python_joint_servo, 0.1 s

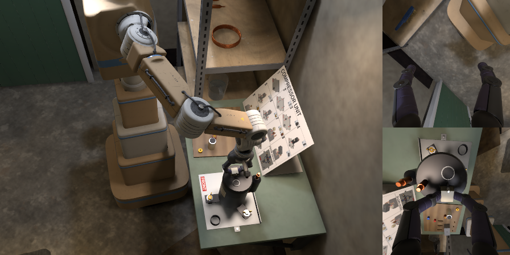R joints 66 73 -88 75 -70 -3 -81, 302 -572 1033, -3 -2 -100, -99 12 3, 18, tips 0 -16 144, 0 19 145. L joints -31 4 8 66 -5 -31 45, 40 355 727, 7 6 -100, -69 -72 -9, 126, tips 0 74 146, 0 -73 147. Torso joints 744. Base. Camera -41 -1059 2181, 17 52 -84, 97 -25 4
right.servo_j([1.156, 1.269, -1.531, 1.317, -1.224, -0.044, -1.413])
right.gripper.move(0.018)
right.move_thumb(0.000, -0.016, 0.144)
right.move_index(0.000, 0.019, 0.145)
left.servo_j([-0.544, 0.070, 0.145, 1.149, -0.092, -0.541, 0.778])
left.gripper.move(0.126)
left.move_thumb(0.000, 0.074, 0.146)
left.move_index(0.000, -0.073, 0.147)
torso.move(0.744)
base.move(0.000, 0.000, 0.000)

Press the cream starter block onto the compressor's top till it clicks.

right.servo_j([1.158, 1.276, -1.528, 1.333, -1.231, -0.048, -1.405])
right.gripper.move(0.003)
right.move_thumb(0.000, 0.020, 0.121)
right.move_index(0.000, -0.033, 0.106)
left.servo_j([-0.543, 0.071, 0.146, 1.146, -0.095, -0.539, 0.778])
left.move_thumb(0.000, 0.075, 0.146)
left.move_index(0.000, -0.074, 0.147)
